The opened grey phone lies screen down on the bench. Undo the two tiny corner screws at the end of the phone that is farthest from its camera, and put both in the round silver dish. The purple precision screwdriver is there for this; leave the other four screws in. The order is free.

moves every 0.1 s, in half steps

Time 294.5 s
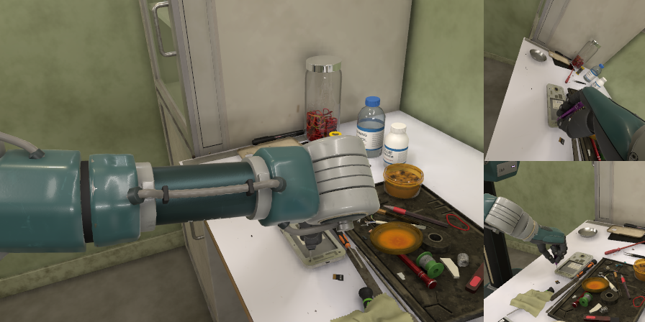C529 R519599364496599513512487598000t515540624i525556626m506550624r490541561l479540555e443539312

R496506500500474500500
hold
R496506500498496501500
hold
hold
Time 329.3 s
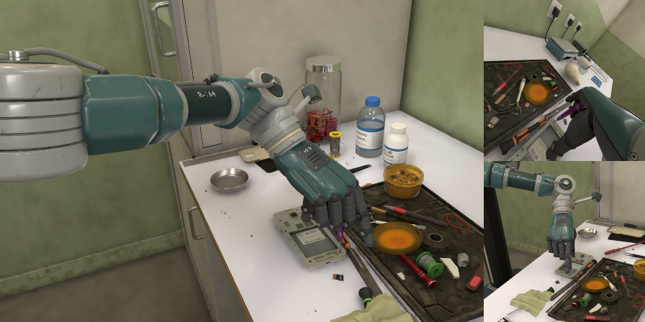C529 R529600370513599494568487428067t515489624i515600626m506544575r490540566l478539559e453532331

Rt500513501i500491500
Rt500512500i500494499
Rt500511500i500492499
Rt499512500i499490500
Rt500512500i500489500
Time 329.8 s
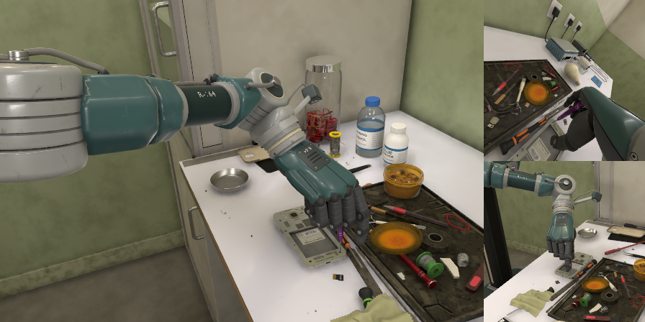C529 R529600370513599494568487428040t515509625i515584625m506544575r490540566l478539559e453532331

Rt500510500i500488500
Rt500509500i500488500
Rt500509500i500487500
Rt500509500i500494500
Rt500503500
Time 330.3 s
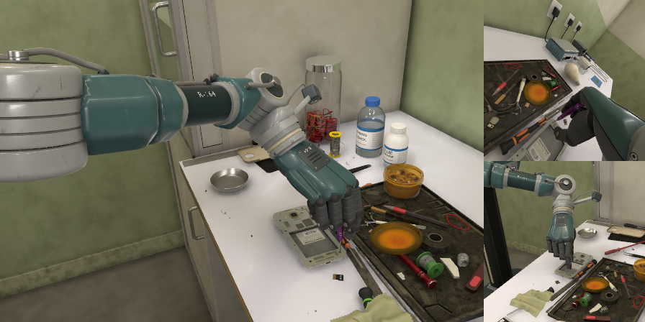C529 R529600370513599494568487428016t515524625i515566626m506544575r490540566l478539559e453532331

Rt500505499i500492498m500500499r500501499
Rt500501500i500497500r500501500
Rt500503499i500498499
Rt500509498i501493498m500500498r500500499l501500499
Rt501516495i502485495m500500497r500500497l501500497
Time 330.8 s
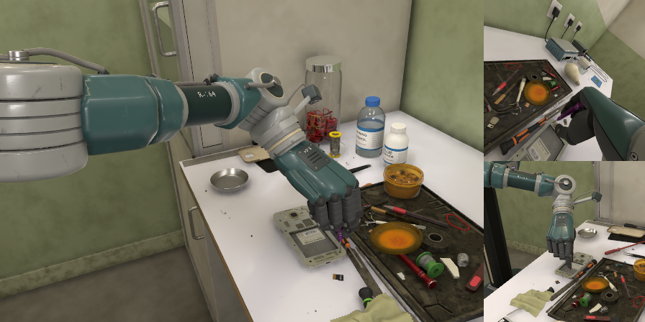C529 R529600370513599494568487428007t515530624i516562625m506544573r490540565l479539559e453532331

Rt501513497i502487496m500500497
Rt501506498i502491497m500500497r500500497l501500497
Rt500491503i499508502m500500502r500500502l500500502
Rt499490503i498509502m500500502r500500502l500500502
Rt499490503i498509502m500500502r500500502
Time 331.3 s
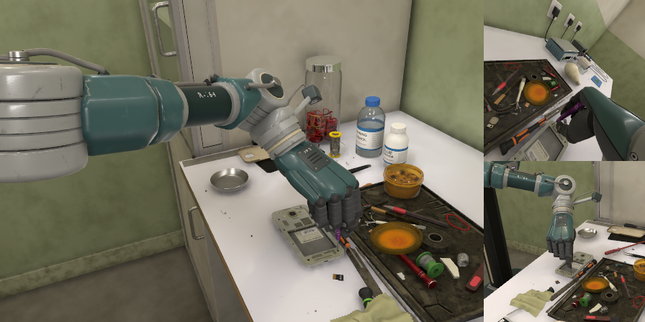C529 R529600370513599494568487428007t515531624i516563625m506544572r490540564l479539558e453532331

Rt499498501i499502501m500500502r500500502l500500502
Rt500501500i500499500
R497508502
R495508503
R494508506
R493508507
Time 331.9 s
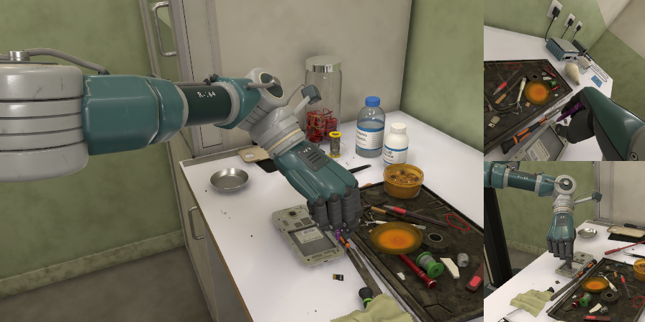C529 R529600370513599494568487428010t515529625i515564626m506544574r490540566l479539560e453532331

R494508506
hold
hold
Rt500504500i500497500
Rt500506500i500494500
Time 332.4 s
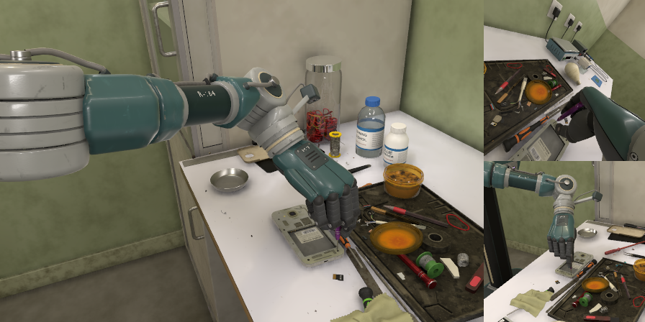C529 R529600371513599494568487428007t515531625i515563626m506544574r490540566l479539560e453532331

Rt500506500i501494500
Rt500506500i501493500
Rt500506499i500499499
Rt500506500
Rt500505500
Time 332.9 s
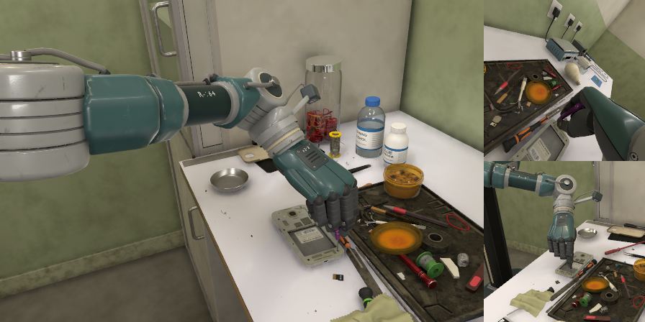C529 R529600371513599494568487428000t515539625i515561626m506544574r490540566l479539560e453532331

Rt500503499i501493499l500500499
Rt501508496i502486496m500500498r500500498l500500498
Rt502514493i503480493m500500497r500500497l501500497
Rt502516493i503480492m500500497r500500497
Ri503481493m500500497r500500497l501501497
Rt502515494m500500497r500500497
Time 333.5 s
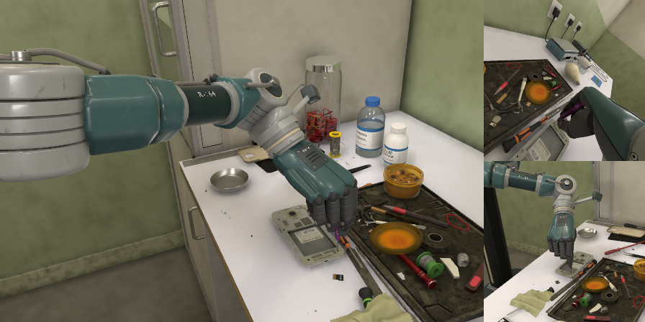C529 R529600371513599494568487427000t515540624i516559626m506544571r490540563l479540556e453532331

Rm500500497r500500497l500500498
R497506502m500500497r500500497l500500498
R497502502
R497498502m500500497r500501497l500501498
R495492503
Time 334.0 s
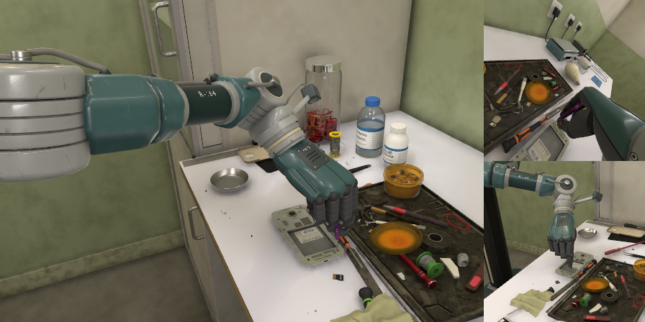C529 R529600371513599494568487428000t515540624i516558626m507544566r490540558l479540553e453532331

R497488502t502516494m500500497l500501498
R498486501i503483493r499501499
R498488501
hold
Rm500501499r500502499
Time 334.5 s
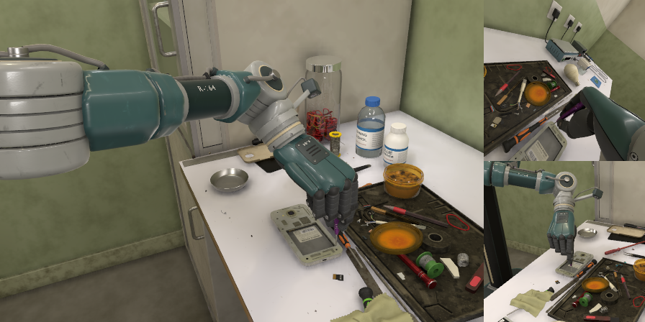C529 R529598371512599494568487428000t515539624i516557625m507544564r490542557l478542551e453531331

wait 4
R498500501
hold
hold
hold
R498500501498500497500
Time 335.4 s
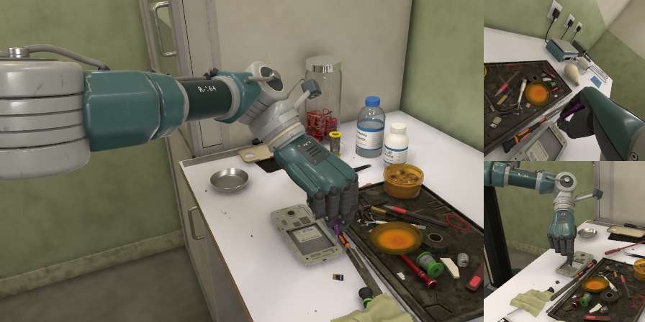C529 R529598371512599494568487428000t515539624i516557625m507545563r490543556l478542551e453531331

R497502502494498494500
R497504502495494496500
R497504502499490498500
R497502499500492500500
hold
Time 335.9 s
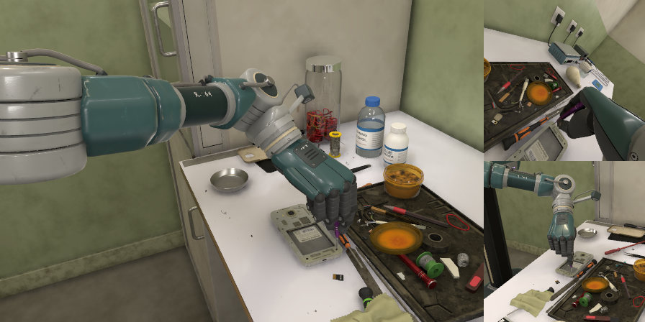C529 R529599371515599492571484432000t515539624i516557625m507545563r490543556l478542551e453532330

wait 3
R497498499
R497500499
R497502499
R498504501
R498504501
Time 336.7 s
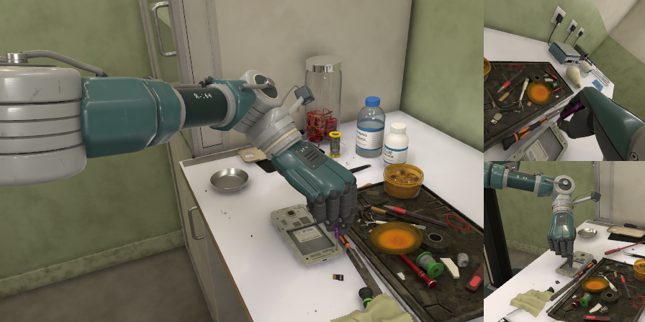C529 R529600371515599492571484432000t515539624i516557625m507545563r490543556l478542551e453532330

Rt503518493i503484494
hold
hold
hold
R497502502500494500500
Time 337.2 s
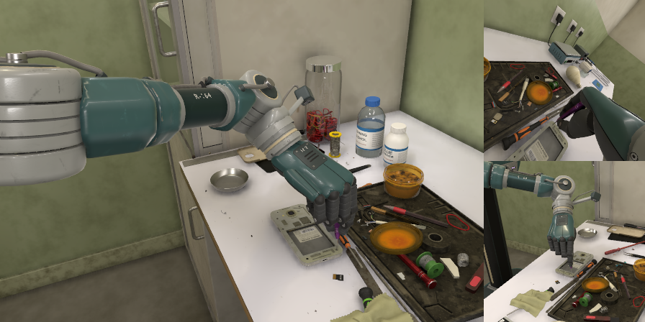C529 R529600371515599492571484432000t515539624i516557626m507545563r490543556l478542551e453532330

R497502502500488500500
R496502500500478500500
R497502499500472500500
R496502498500468500500
R497502499499468498500
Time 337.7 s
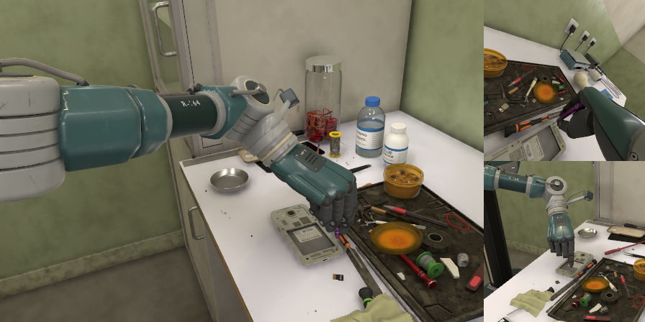C529 R529600371516599496584484448000t515539624i517558626m507545563r490543556l478542551e450532324

R496502500499478498500e491494482
hold
hold
hold
hold
R497496499
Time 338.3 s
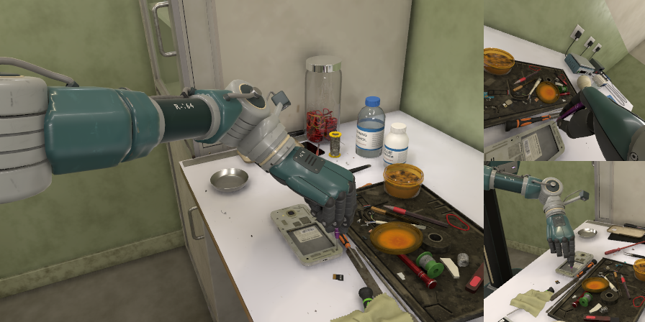C529 R529600371517598497587483454000t515539624i517558626m507545563r490543556l478542551e449531322

R498492501
R498490501
R498488501500500500500
hold
hold
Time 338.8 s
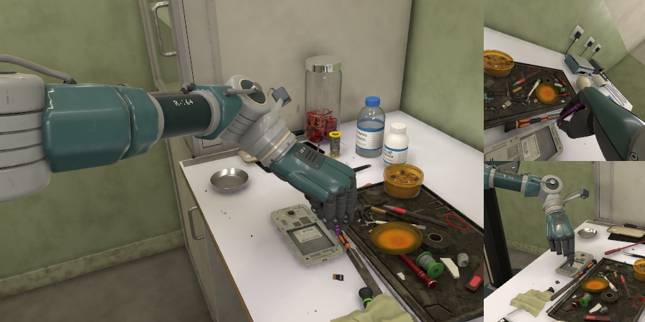C529 R529598371517599497587484454000t515539624i517558626m507545563r490543556l478542551e449530321

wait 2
R497500499498500501500
R497502499
hold
R497502502
hold
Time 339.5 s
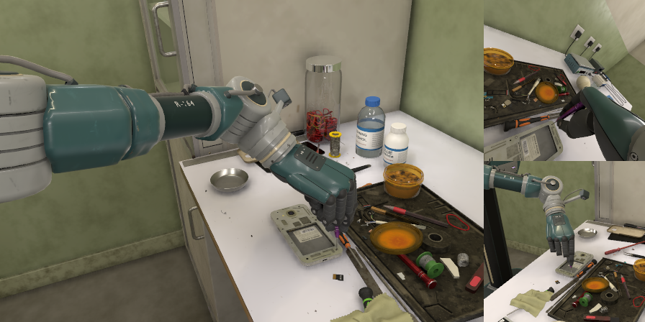C529 R529599371516599496587484454000t515539624i517558626m507545563r490543556l478542551e449530321

hold
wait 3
R497500502
R497502502
R497504502
hold
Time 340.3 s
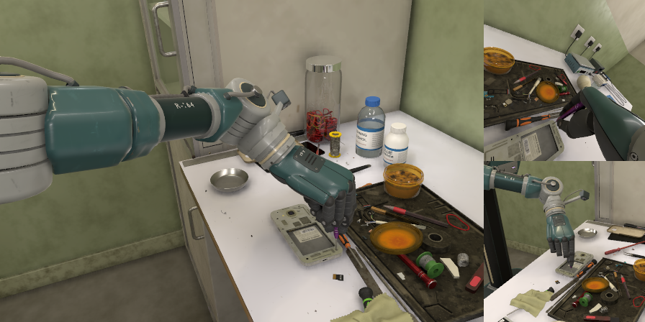C529 R528600371516599496587484454000t515539624i517558626m507545563r490543556l478542551e449531322

Rt504517493
hold
hold
hold
R498496501
R498494501
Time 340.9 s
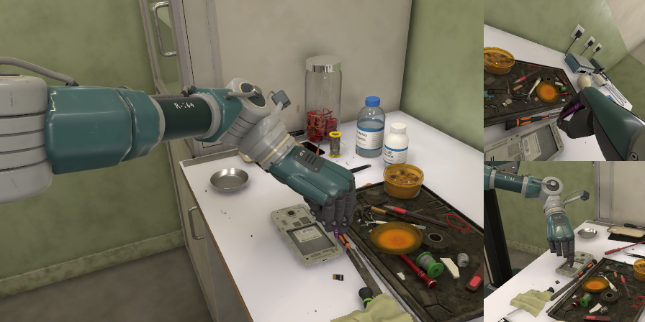C529 R528600371516599496587484454000t516539624i517558626m507545563r490543556l478542551e449531322

R500492500
hold
R498496501
R498500501
R498502501
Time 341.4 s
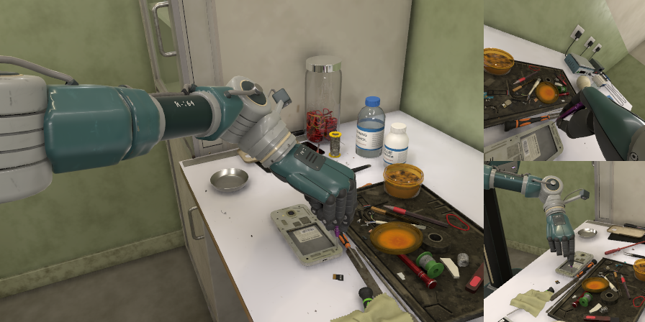C529 R529599371516599496587484454000t517539624i517558626m507545563r490543556l478542551e449530321

R498502501
R496502500
R496502500
hold
R498502501
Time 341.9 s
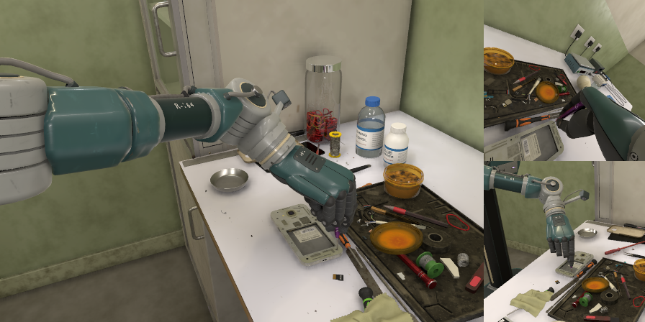C529 R529600371516599496587484454000t517540624i517558626m507545563r490543556l478542551e449531321

Rt501517493
hold
hold
hold
R497498499t502515494i502485494
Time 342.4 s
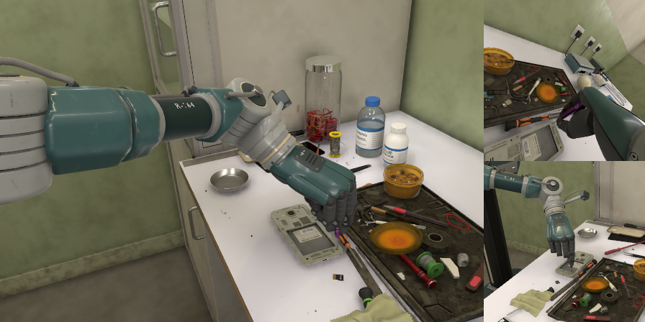C529 R529600371516599496587484454000t516539624i517558626m507545563r490543556l478542551e449531322

R498494501t501512496i501488496
R498490501t501510496i501490496
R497488502t501509497i501491497
Rt501508497i501492497
Rt501508498i501493498
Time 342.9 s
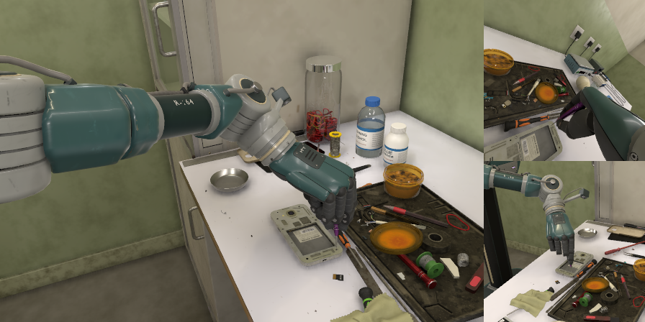C529 R529598371516599496587484454000t516538624i516558626m507545563r490543556l478542551e449530321

Rt501507498m500499501r500500501
Ri501494498l500500501
Rt500507498m500499501r500499501
Rm500500501r500499501
Rt500506498m500500501
Rm500500501r500500501l501499501
Rm500500501
R498502501i501494498
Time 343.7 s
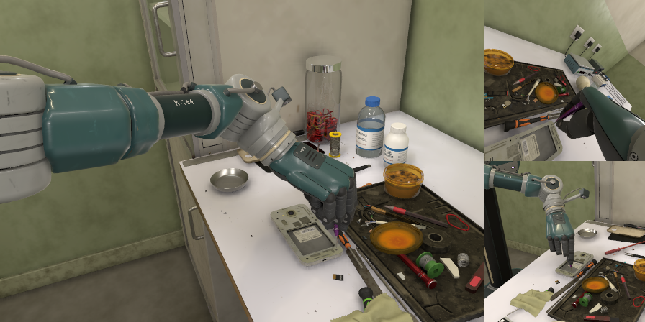C529 R529598371516599496587484454000t516538624i516558626m507544565r490542558l479541553e449530321

R498506501t501507498m500500501
R498506501
R498504501
R497502499
R497502499
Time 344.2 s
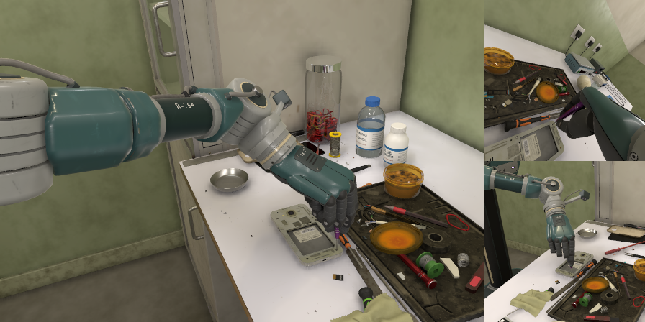C529 R529600371516599496587484454000t516538624i516558626m507544566r490542558l479541553e449531321

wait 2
R496504500
R496506500
R496508500
R497510499
R497512499
R494514499
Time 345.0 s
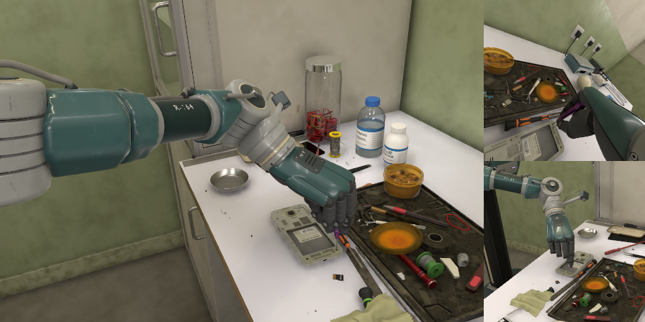C529 R529600371517599496587483454000t516539624i516558626m507544566r490542558l479541553e449531321

hold
hold
Rt500506498r500500501
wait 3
Rt500508498i501492498m500500501l500500501
Rt500513495i502486495
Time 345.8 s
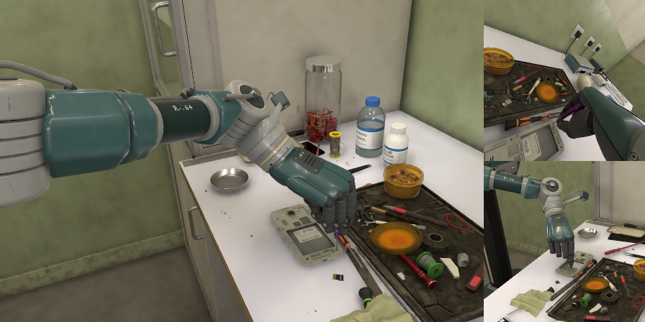C529 R528600371517598497587483454000t516539624i516558626m507544566r490542559l478540553e449531321

Rt501518493i503481493m500500499r500500499l500501499
Rm500500498r500500498
R497512499499492503500t501518493m500500497r500501497l500501498
R496512498499484503500m500501498
R496514498499474503500
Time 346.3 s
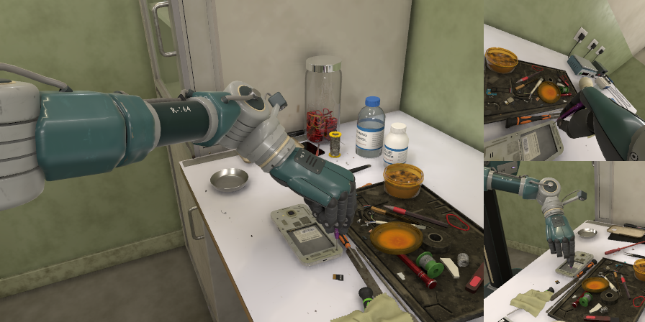C529 R529600371517599498590484460000t515540624i516558626m507545563r490543556l478542551e448531320

R495514496498468501500
R496512498498466501500e483498473
R496514498500466500500e484496475
R496514498501474502500
R494512499499484503500
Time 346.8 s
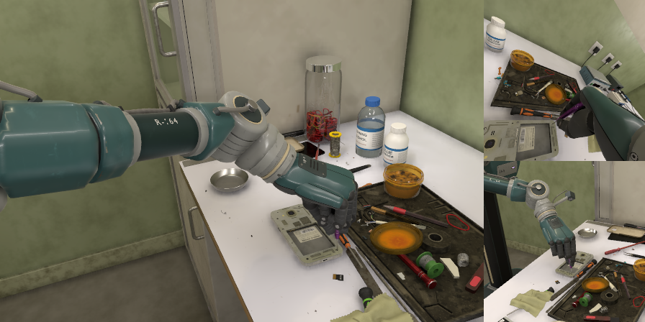C529 R529600370517599502597484484000t516540624i516558626m507545563r490543556l478542551e444530314

R496514500499492503500
hold
hold
R494514499498492501500t501521491i504479491
R496512498498484501500t501523490i504477490
